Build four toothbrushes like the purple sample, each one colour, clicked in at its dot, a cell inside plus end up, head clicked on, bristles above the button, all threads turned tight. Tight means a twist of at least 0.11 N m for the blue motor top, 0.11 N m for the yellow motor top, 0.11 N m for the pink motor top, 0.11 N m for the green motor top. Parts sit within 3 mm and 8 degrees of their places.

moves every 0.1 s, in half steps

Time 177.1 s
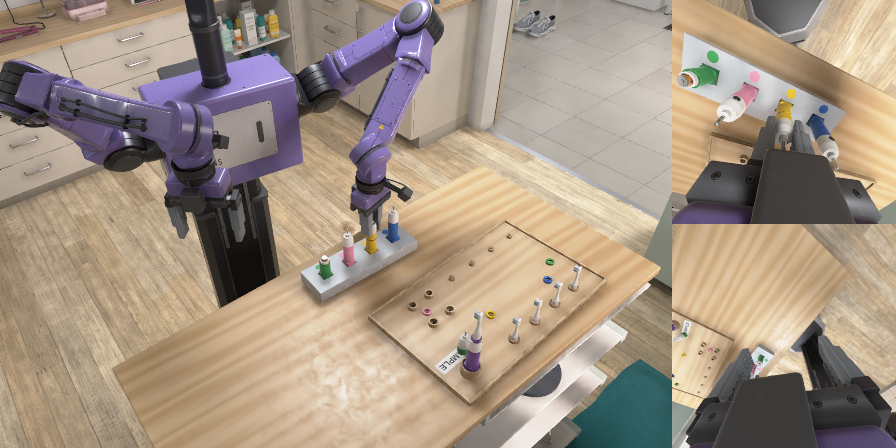C541 R438663435500600500401500513094e362608470 L512727506500600500571500570025e544625568

L499500502500582500510
L499500502500546500508e511520509
hold
hold
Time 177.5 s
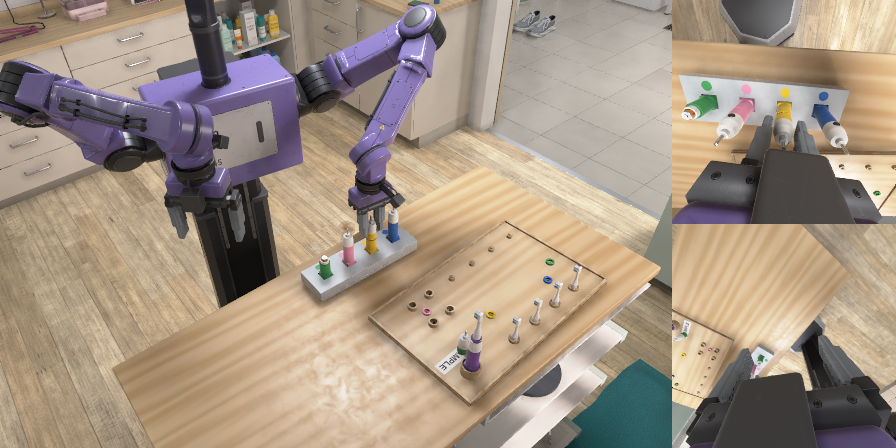C541 R438663435500600500401500513094e362608470 L511727506500600500587500549033e546629569

L500500500500494500500
L500500500500458500500
L500498500500414500500
L500498500500378500500e473456482
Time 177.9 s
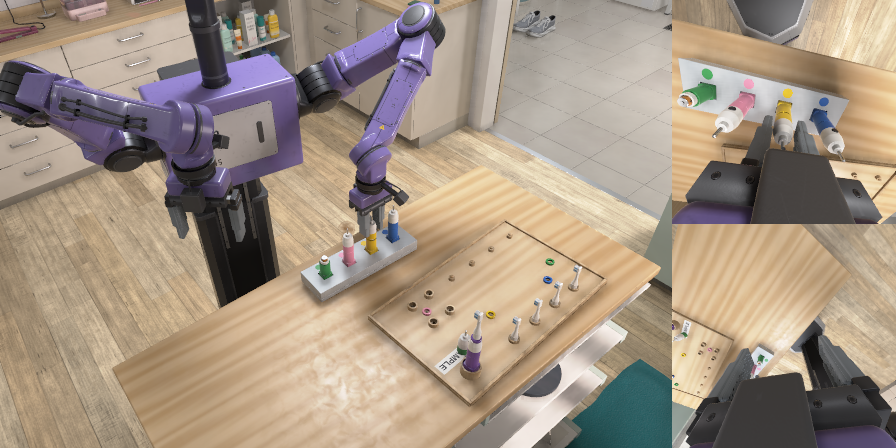C541 R438663435500600500401500513094e362608470 L512727506500600500574500567033e545628569

L498498499500360500500
L498500499500354500500e463448476
L500500500500352500500
L500500500500350500500
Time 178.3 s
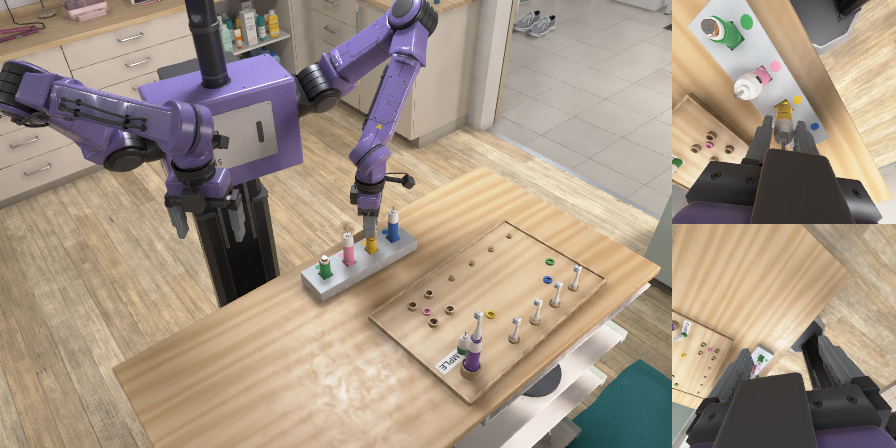C541 R438663435500600500401500513094e362608470 L511727506500600500507500600033e539620565

L500500500500350500500e445442466
L500500500500350500500
L500498500500352500500
L500498500500352500500e432448462
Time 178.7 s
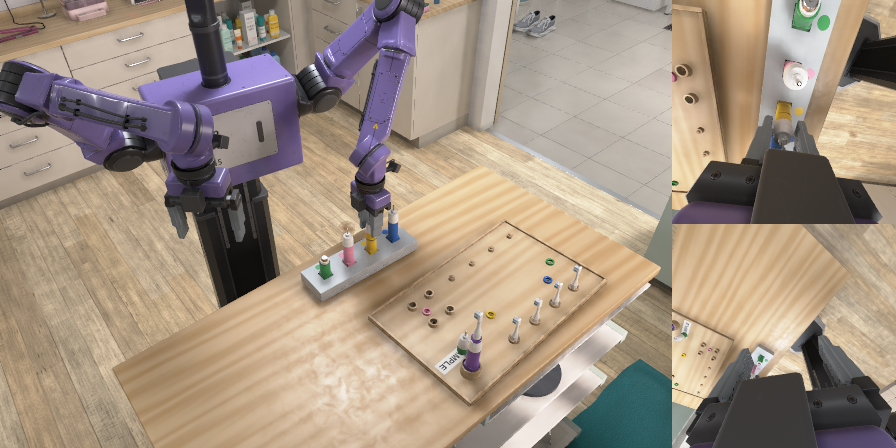C541 R438663435500600500401500513094e362608470 L511727506500600500434500576033e530611560

L502498501500352500500
L501500498500352500500
L502500501500352500500
L501500498500352500500e427468462
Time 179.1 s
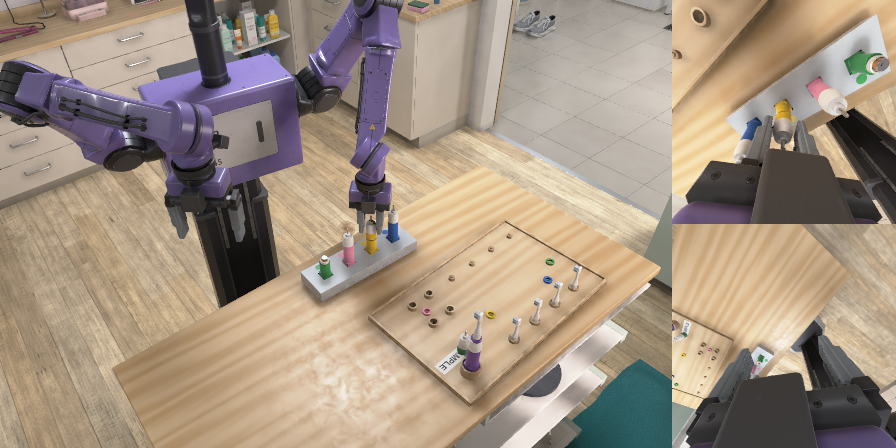C541 R438663435500600500401500513094e362608470 L511727506500600500400500508033e519604554

L501498498500352500500
L500500500500350500500
L500500500500350500500
L500500500500352500500
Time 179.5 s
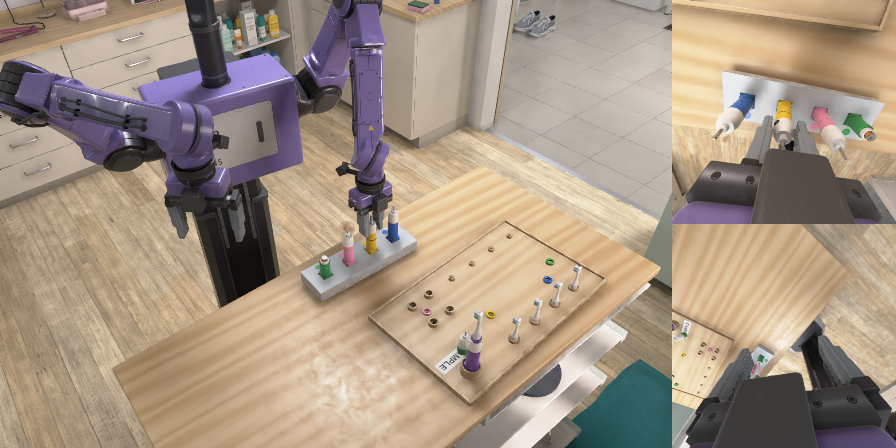C541 R438663435500600500401500513094e362608470 L511727506500600500424500435033e508600548

L500500500500352500500
L500498500500352500500e443494474
L500500500498352499500
L500500500498352499500
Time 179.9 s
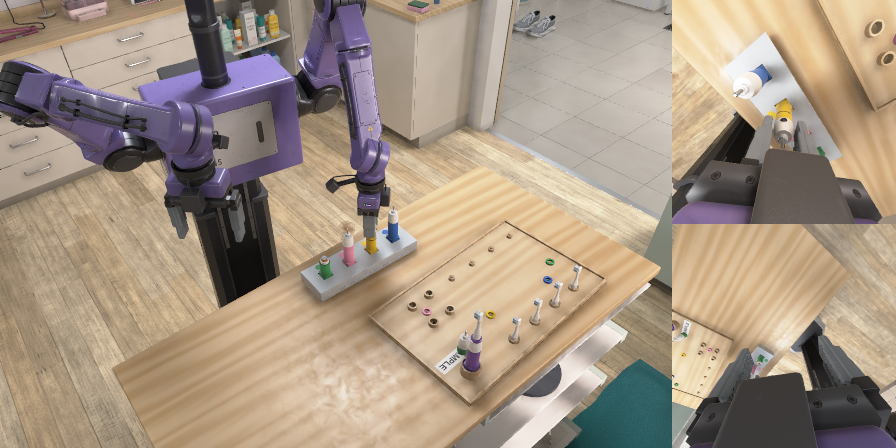C541 R438663435500600500401500513094e362608470 L511727506500600500492500400033e498598544

L502500501498352499500
L500500500500352500500
L500500500499352502500
L500500500499352502500
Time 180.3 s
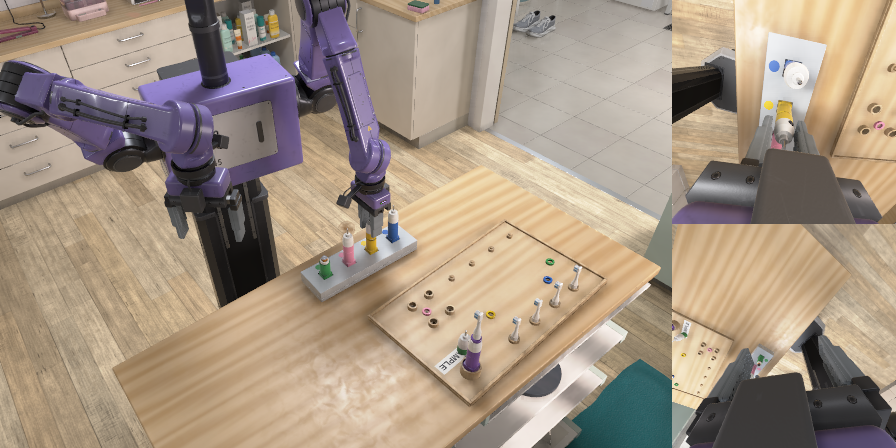C541 R438663435500600500401500513094e362608470 L511727506500600500565500424033e489599540

L500500500499360502500
L500500500500396500500
L501498498500438500500
hold
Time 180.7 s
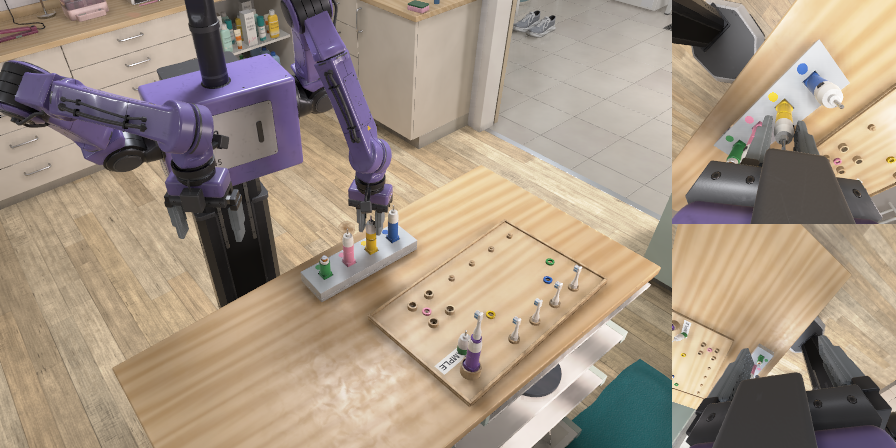C541 R438663435500600500401500513094e362608470 L511727506500600500595500468033e482600537

L500500500500492500467
L500500500
hold
hold
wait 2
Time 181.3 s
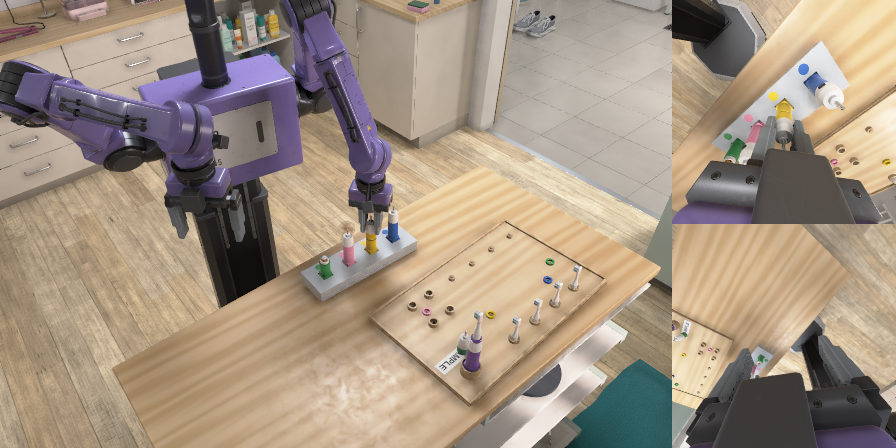C541 R438663435500600500401500513094e362608470 L511727506500600500595500470025e481600537

L500500500500542500500
L500500500500586500500e541492518
L500500500500624500500
L500500500500640500500
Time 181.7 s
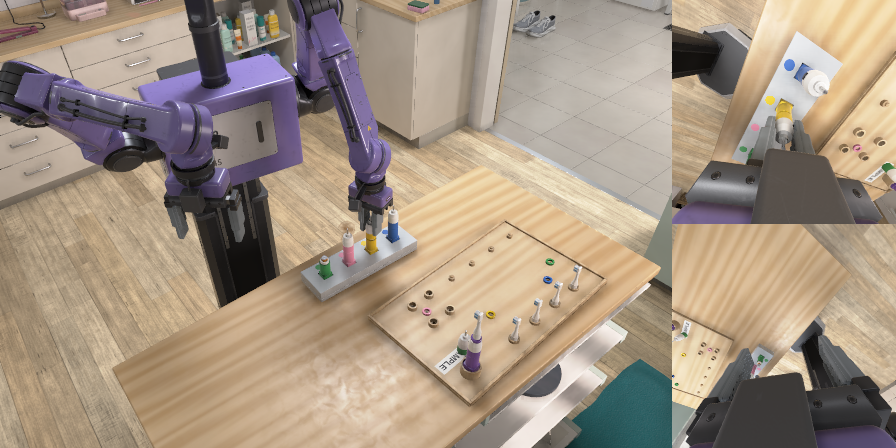C541 R437663435500600500401500513094e362608470 L511727506500600500575500434025e485599538

L500500500500644500500
L500500500500644500500
L500500500500644500500
L500500500500646500500
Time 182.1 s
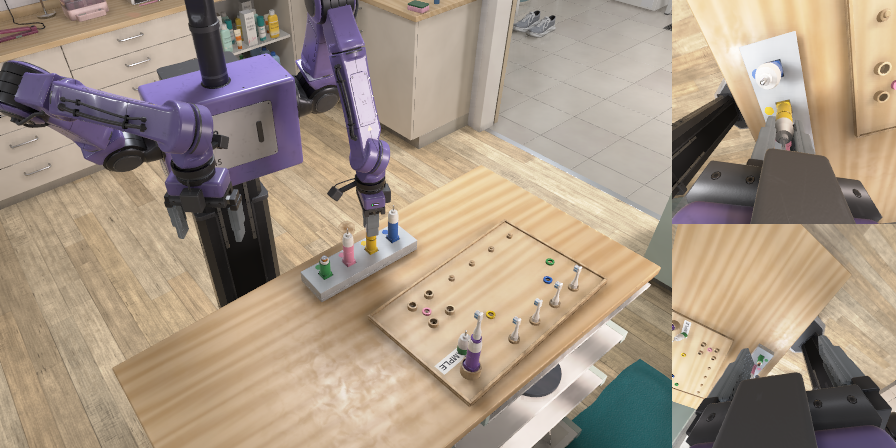C541 R438663435500600500401500513094e362608470 L511727506500600500509500400025e493598542

L500500500500646500500
L500500500500646500500e568506531
L500500500500646500500
L500500500500646500500
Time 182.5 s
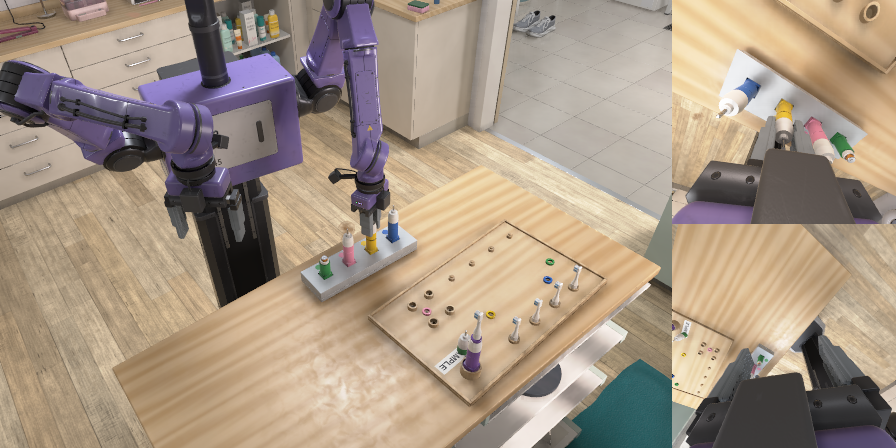C541 R438663435500600500401500513094e362608470 L511727506501600500437500422025e503599546

L500500500502646501500
L500500500502644501500
L500500500500644500500
L500500500500644500500
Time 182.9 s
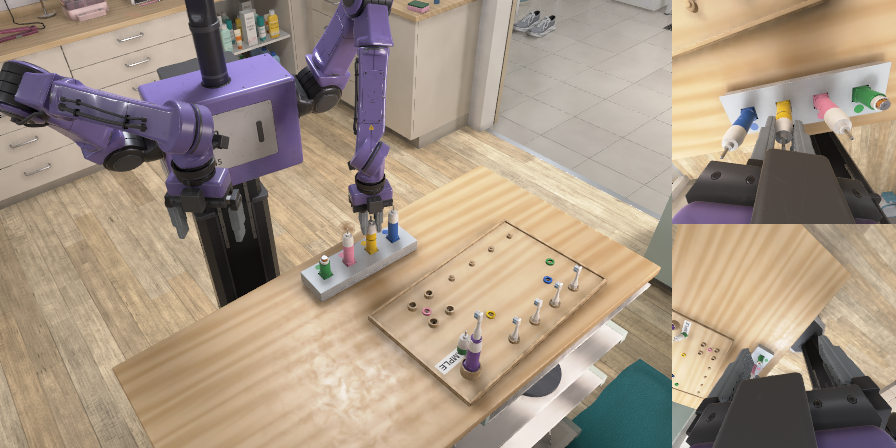C541 R438663435500600500401500513094e362608470 L511727506500600500401500487025e513601551

L500500500500646500500e579538540
L500500500500646500500
L500500500500646500500
L500500500500646500500e576554541
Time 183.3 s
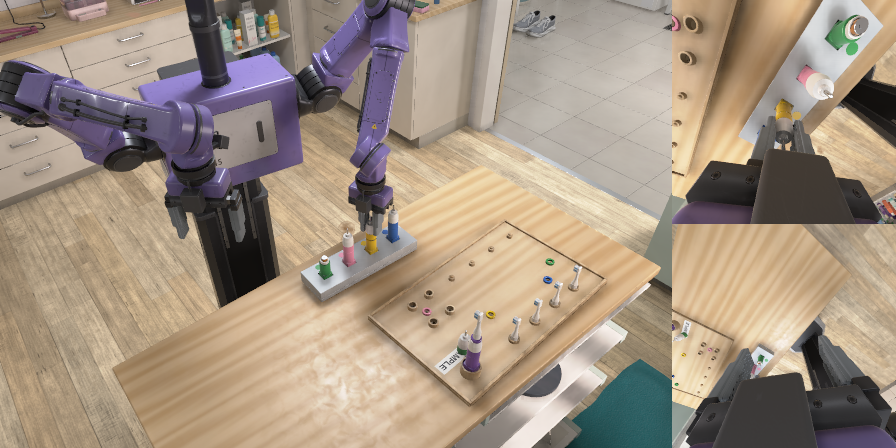C541 R438663435500600500401500513094e362608470 L512727506500600500420500560025e525607557

L498500499500646500500
L500500500500646500500
L500500500500646500500e562560536
L500500500500646500500
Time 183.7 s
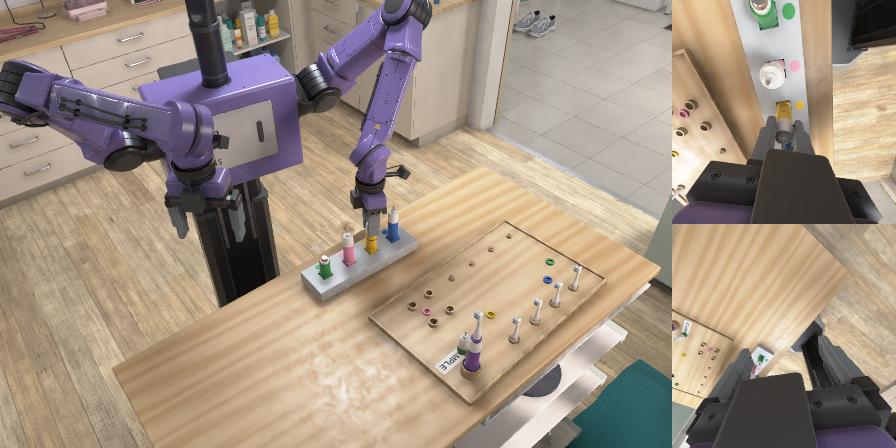C541 R438663435500600500401500513094e362608470 L512727506500600500484500599025e535615563

L498500499500646500500
L500500500500646500500e545560530
L500500500500646500500
L499500502500640500500
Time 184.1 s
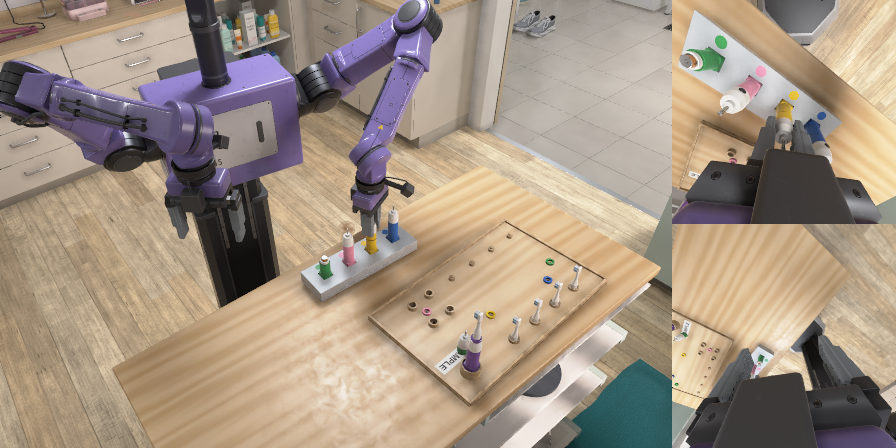C541 R438663435500600500401500513094e362608470 L512727506500600500557500582025e542624567

L499500502500614500500
L499500502500582500510
L499500502500546500508
hold
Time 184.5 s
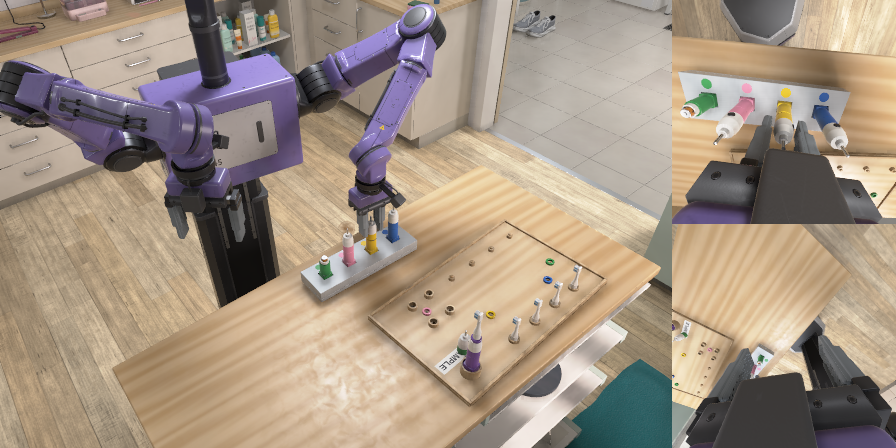C541 R438663435500600500401500513094e362608470 L511728506500600500587500550033e546629569

L500500500
L500500500500494500500e501504498
L500500500500458500500e496492495
L500500500500414500500
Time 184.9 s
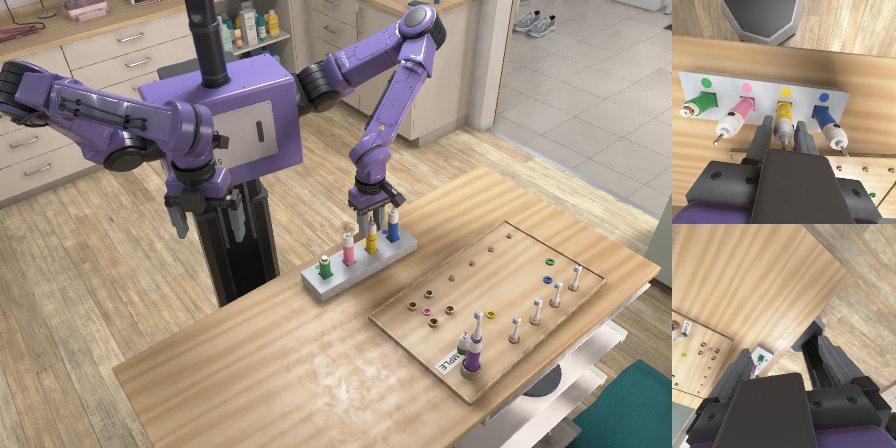C541 R438663435500600500401500513094e362608470 L511728506500600500583500556033e546629569

L500500500500378500500
L500500500500360500500e467450478
L498500499500354500500
L500498500500352500500
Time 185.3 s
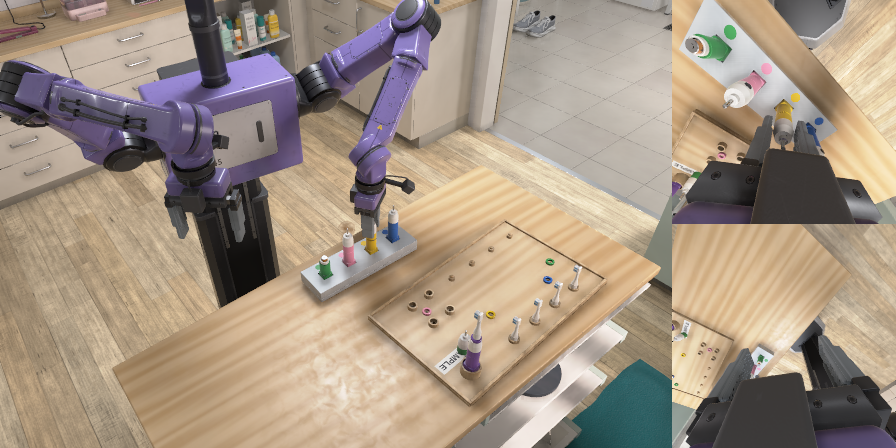C541 R438663435500600500401500513094e362608470 L511728506500600500526500596033e541622566

L500498500500350500500e452444471
L500498500500350500500
L500500500500350500500
L500500500500352500500
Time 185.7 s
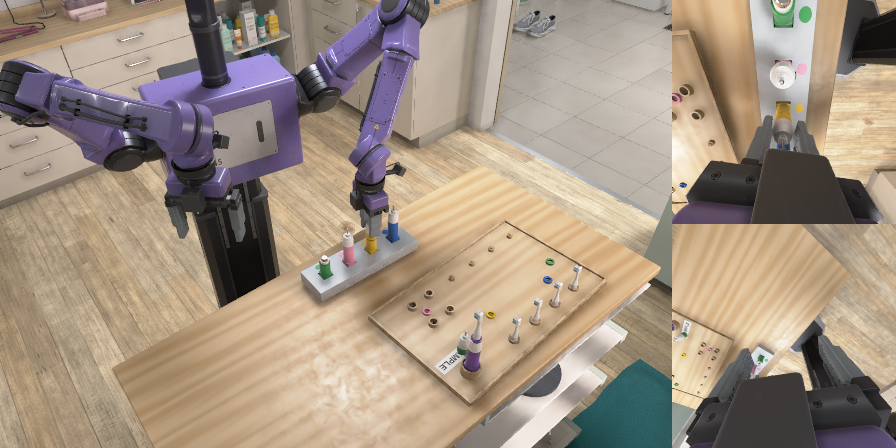C541 R438663435500600500401500513094e362608470 L511728506500600500450500587033e533614561

L501500498500352500500e433448463
L500500500500352500500
L500500500500352500500
L502500501500352500500
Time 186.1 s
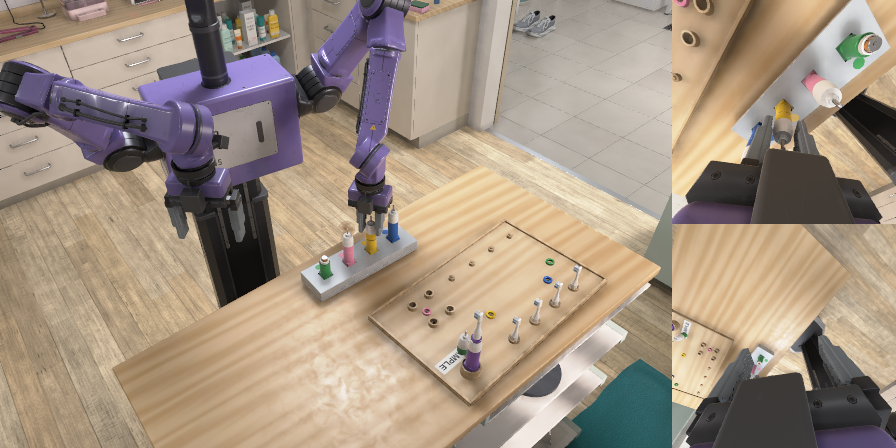C541 R438663435500600500401500513094e362608470 L511728506500600500404500527033e523606555

L500498500500352500500
L501498498500350500500e429472465
L501498498498350499500
L501500498498352499500
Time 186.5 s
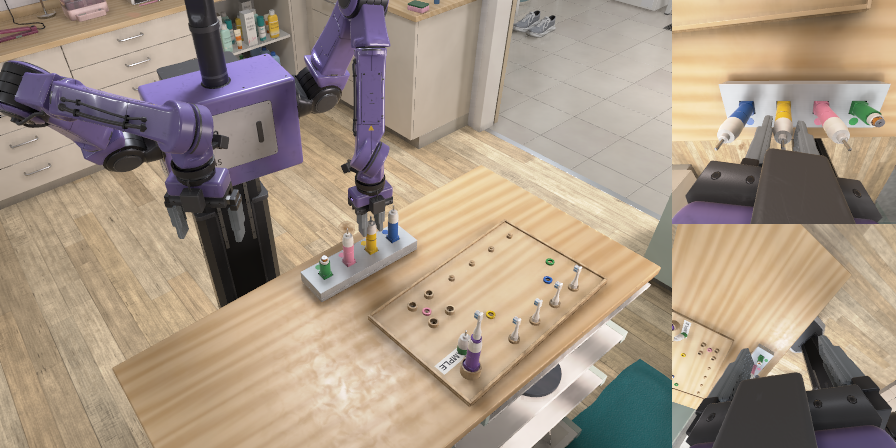C541 R438663435500600500401500513094e362608470 L511728506500600500413500451033e511601550

L500500500498352499500
L500500500499352502500
L500500500499352502500
L500500500499352502500e447496475
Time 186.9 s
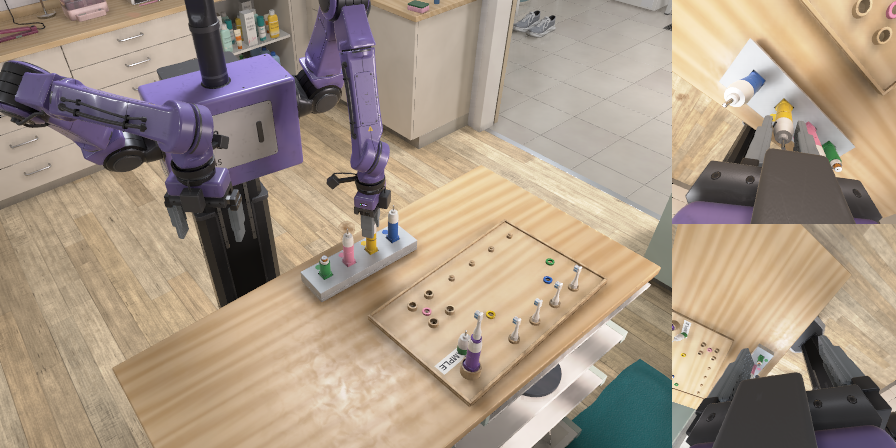C541 R438663435500600500401500513094e362608470 L511728506500600500473500404033e501599545

L502500501500352500500
L502500501500352500500
L500500500500352500500
L500498500500352500500
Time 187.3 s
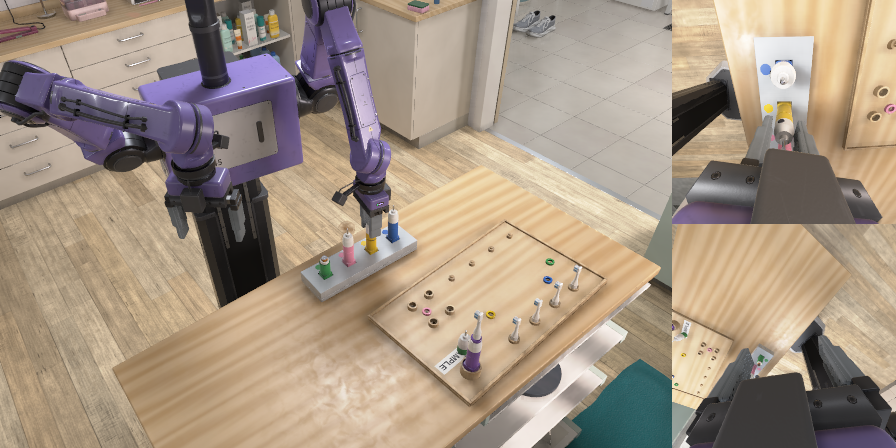C541 R438663435500600500401500513094e362608470 L511728506500600500549500413033e492599541

L500498500500352500500
L500500500500360500500e449506479
L500500500500396500500
L500500500498438499500
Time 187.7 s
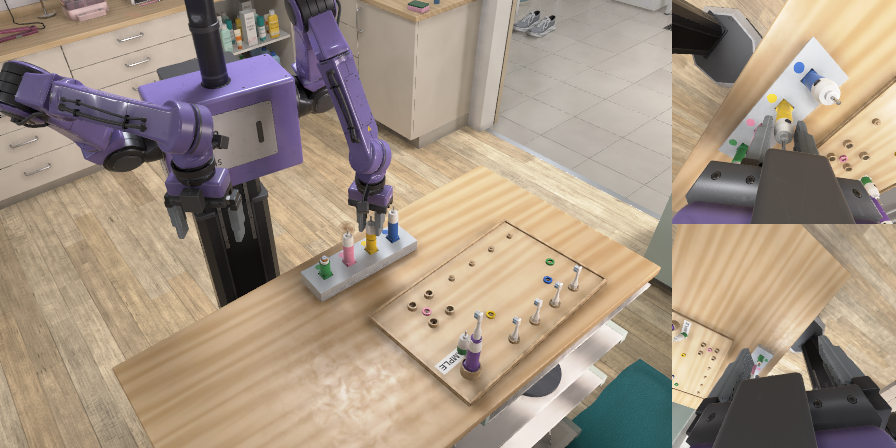C541 R438663435500600500401500513094e362608470 L511728506500600500593500463033e484600537

L500500500
L500500500500492500467
hold
hold
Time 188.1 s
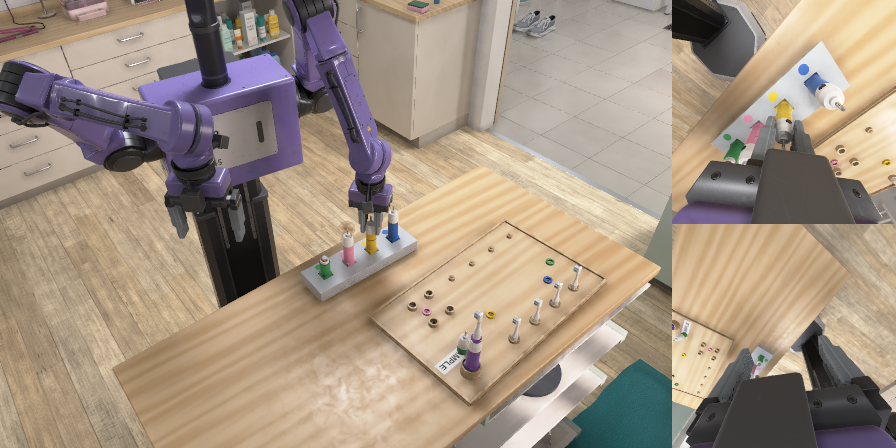C541 R438663435500600500401500513094e362608470 L511728506500600500595500470025e482600537

hold
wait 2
L500500500500542500500
L500500500500586500500
L500500500500624500500
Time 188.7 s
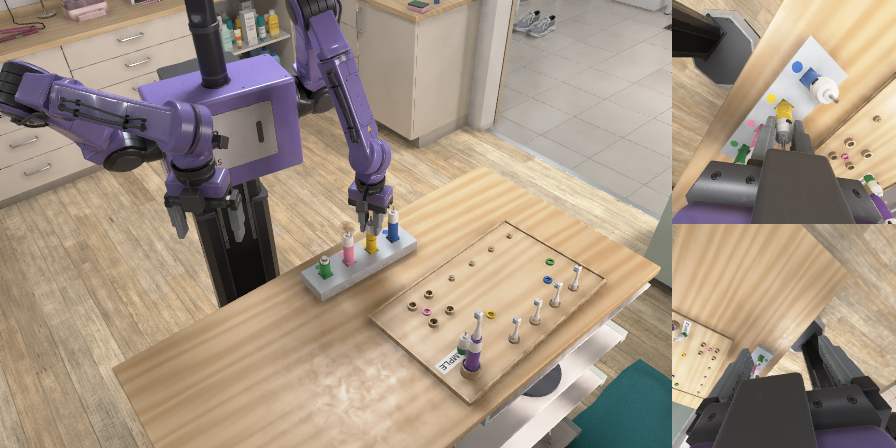C541 R438663435500600500401500513094e362608470 L511728506500600500586500449025e484600538

L500500500500640500500
L500500500500644500500
L500500500500644500500
L500500500500644500500
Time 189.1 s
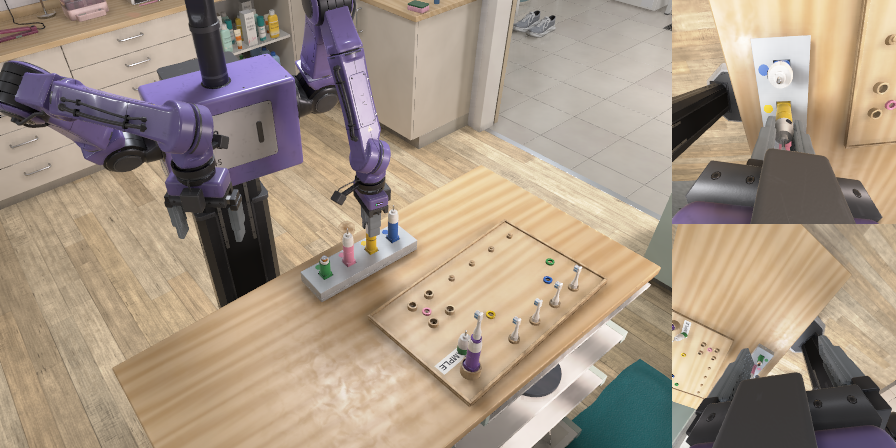C541 R438663435500600500401500513094e362608470 L511728506500600500528500404025e492599541

L500500500500646500500
L500500500500646500500e565504529
L500500500500646500500
L500500500500646500500
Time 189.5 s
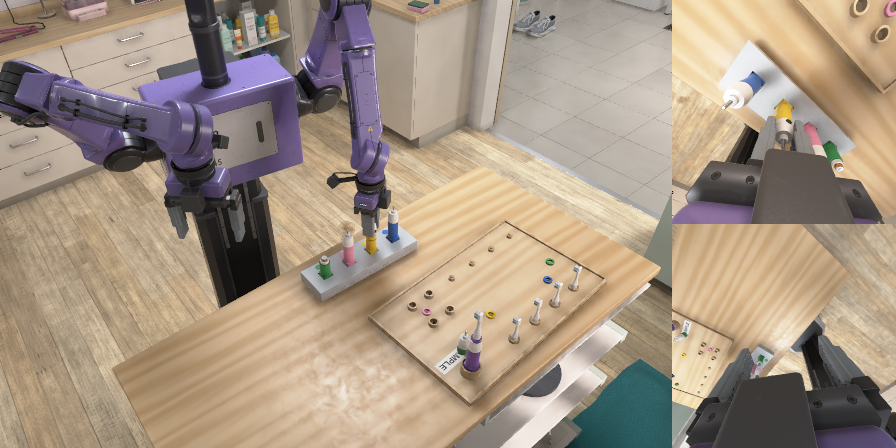C541 R438663435500600500401500513094e362608470 L511728506500600500453500412025e501599545

L500500500502646501500
L500500500500646500500
L500500500500644500500e572522536
L500500500500644500500
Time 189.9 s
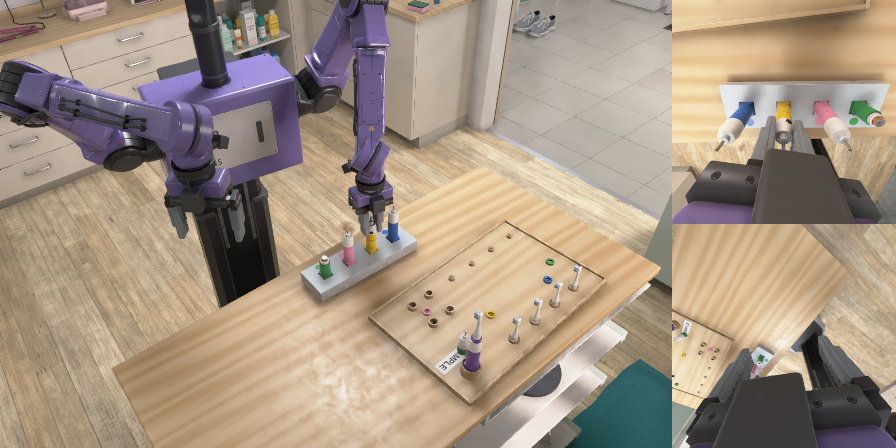C541 R438663435500600500401500513094e362608470 L511728506500600500405500469025e511601550

L500500500500644500500
L500500500500646500500
L500500500500646500500e578542542
L500500500501646498500
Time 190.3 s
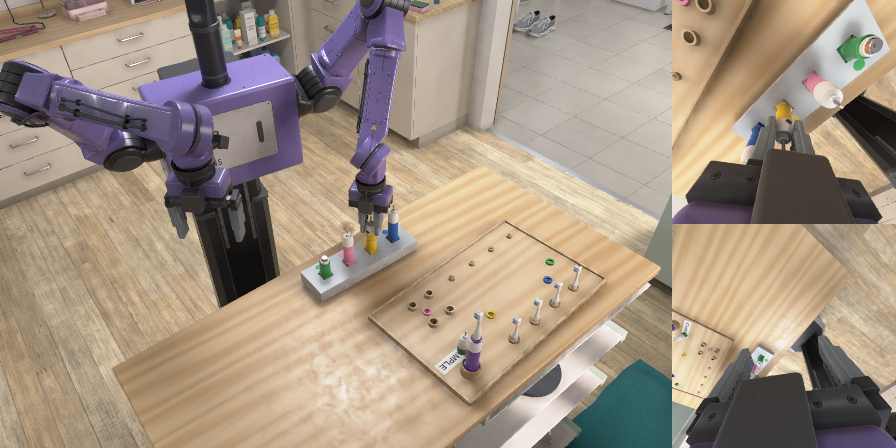C541 R438663435500600500401500513094e362608470 L511728506500600500410500544025e522606556

L500500500500646500500e576552541
L500500500500646500500
L500500500500646500500e567558540
L500500500500646500500
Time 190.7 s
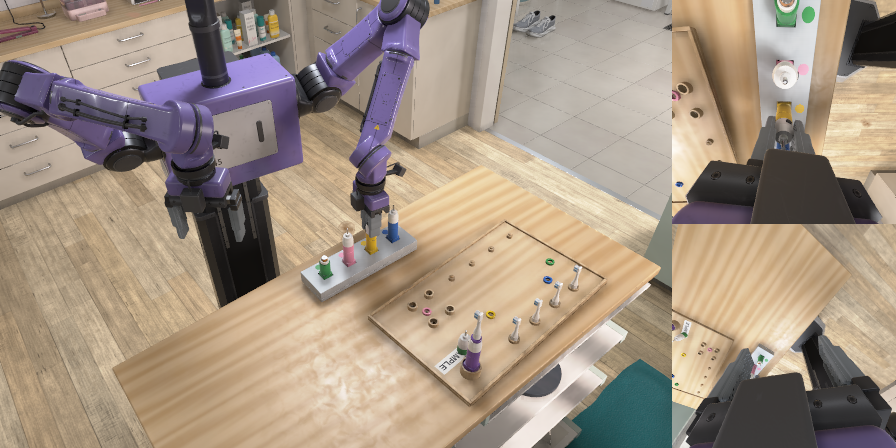C541 R438663435500600500401500513094e362608470 L511728506500600500466500594025e533613561

L500500500500646500500
L500500500500646500500e550560533
L500500500500646500500
L500500500500646500500
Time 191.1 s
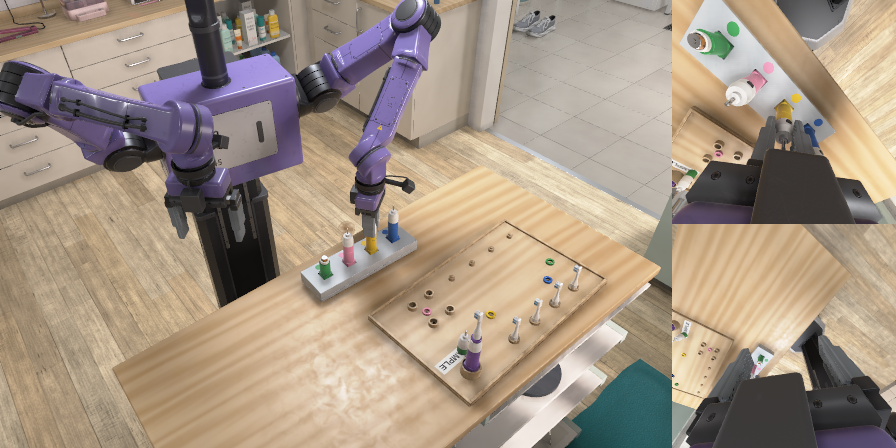C541 R438663435500600500401500513094e362608470 L511728506500600500540499592025e541622566

L500500500500640500500
L500500500500614500500
L500500500500584500500e520534513
L499500502500550500500
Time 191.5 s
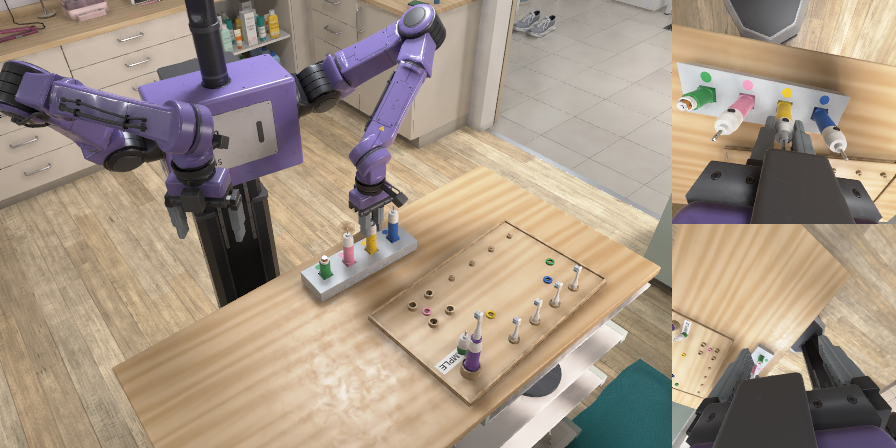C541 R438663435500600500401500513094e362608470 L512728506500600500584499555026e545628568

hold
hold
hold
hold
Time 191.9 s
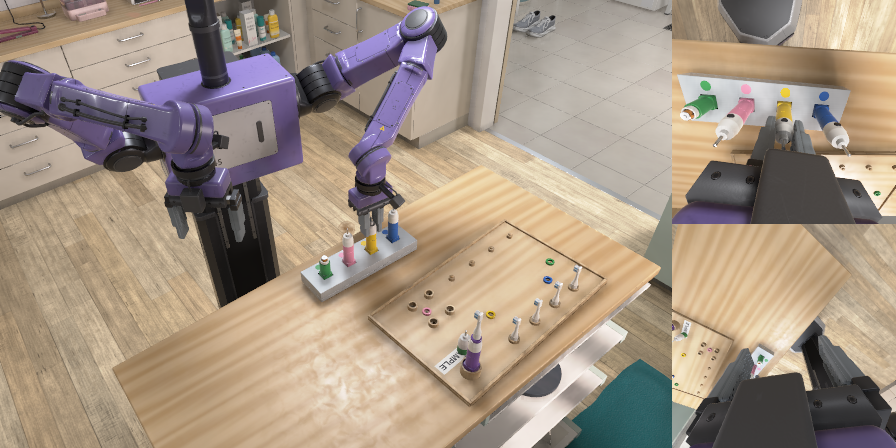C541 R438663435500600500401500513094e362608470 L512728506500600500587500549025e546630569

L500500500500502500510
L500500500500502500508
hold
hold
hold
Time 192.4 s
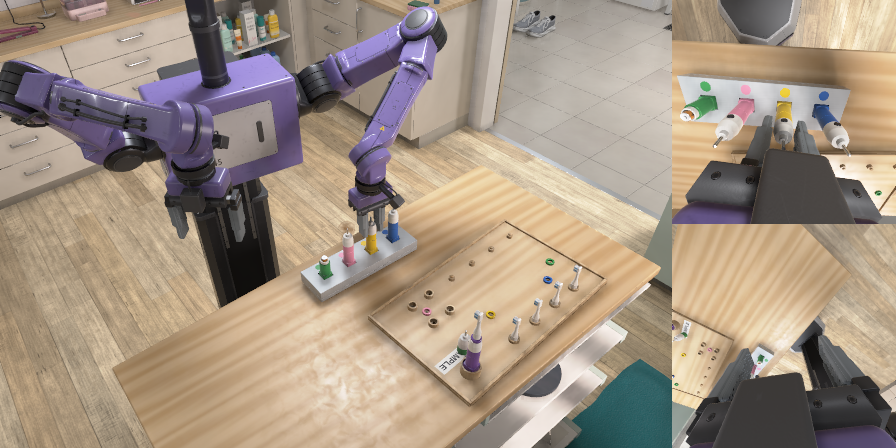C541 R438663435500600500401500513094e362608470 L512728506500600500588500548033e546630569

hold
L500500500500462500500
L500500500500422500500
L500500500500388500500
L499500502500374500500e473456482
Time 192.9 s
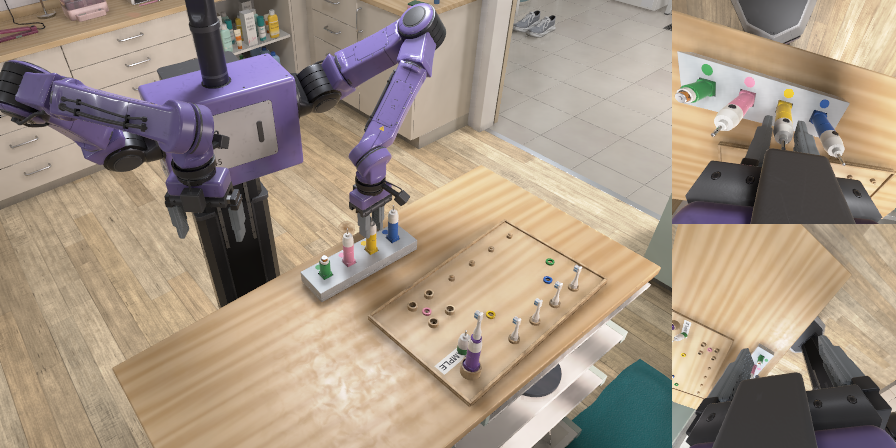C541 R438663435500600500401500513094e362608470 L512728506500600500570500571033e544627568

L500500500500370500500
L499500502500370500500
L500500500500370500500
L500496500500376500500e459452478
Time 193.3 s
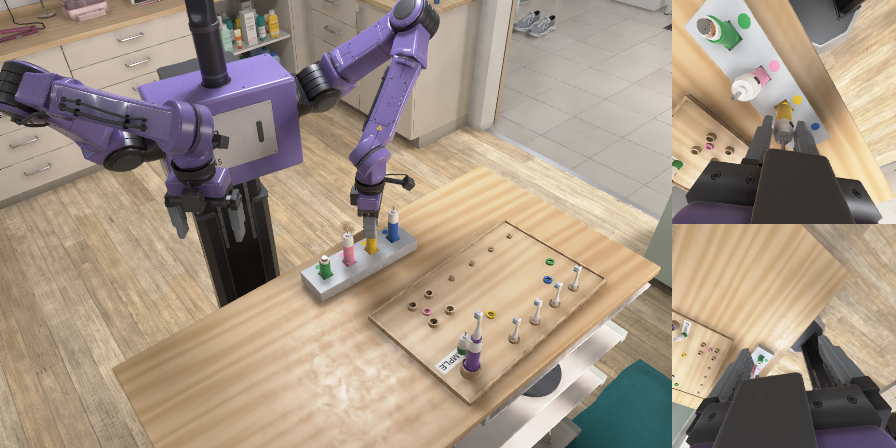C541 R438663435500600500401500513094e362608470 L511728506500600500510500600033e539620565

L500482500500406500500
L501462498
L504430493499472502500
L512406482499484502509
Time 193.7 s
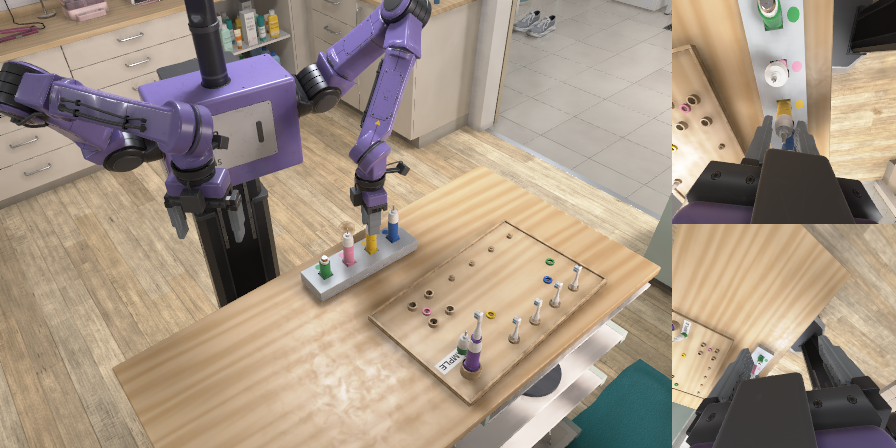C541 R438663435500600500401500513094e362608470 L512724506500600500469500595033e535614565

L526408457497480505500
L541428431497470508500e499500502
L553466408495462511500
L565498394495456511500
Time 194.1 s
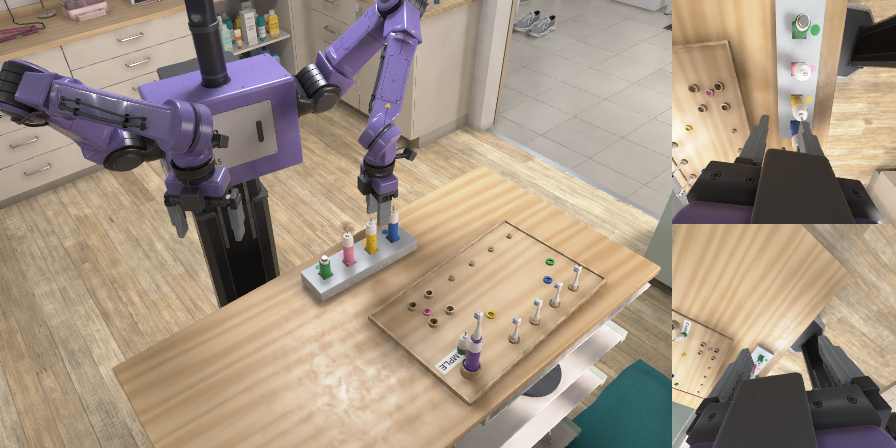C541 R437663435500600500401500513094e362608470 L516712498497600498457500590042e534613568

L569520388492454512500
L572528384492452512500
L572530384491450511500
L572530384489450509500
